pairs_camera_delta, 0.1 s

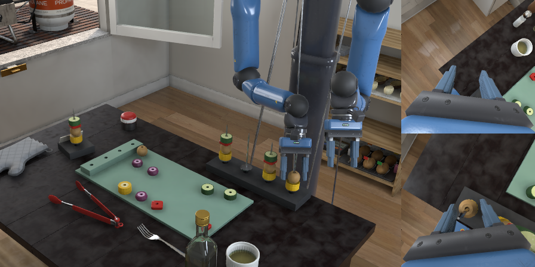R 295 136 1642, -3 100 2, -100 -4 1, 55. L 400 83 1467, -2 100 2, -100 -1 -2, 55. Base. Camera 993, 2 -87 -48

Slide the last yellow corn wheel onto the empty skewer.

R: position x=+1 y=-20 z=-11 grip=+3 | L: position x=+0 y=+0 z=+0 | base forward=+0 left=+0 turn_left=+0.0
